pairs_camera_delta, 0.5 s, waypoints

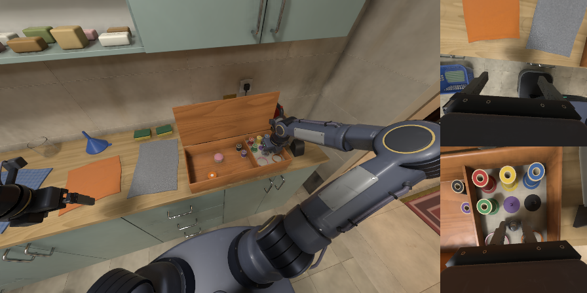R 244 27 762, -7 46 89, 96 -20 18, 34. L -444 177 426, -7 46 89, 96 -22 19, 110. Base. Head -16 49. Camera 658, 0 -66 -75

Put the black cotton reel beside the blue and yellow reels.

R: position x=+0 y=-26 z=-30 rotation rx=+0.0 ry=-0.2 rz=+0.1 | L: position x=+0 y=+0 z=+0 rotation rx=-0.5 ry=+0.3 rz=+0.2 | base forward=+0 left=+0 turn_left=+0.0
